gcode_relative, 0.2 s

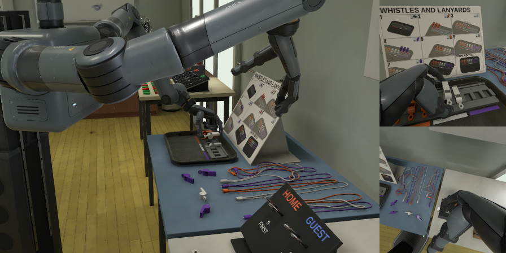R 589 -138 385, -62 24 -75, 78 15 -61, 96, tips 17 -13 122, 29 106 123, 6 107 125, -18 107 121. L 399 519 56, 27 -49 -83, -89 -45 -2, 39, tips 17 -9 124, 27 -85 125, 6 -44 71, -13 -41 63. Base. Camera 597 -975 558, -18 94 -30, 98 18 -1

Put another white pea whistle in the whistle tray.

T2 G91 G1 X3.0 Y-2.2 Z-10.3 A0.0 B0.0 C-0.4 S37.0
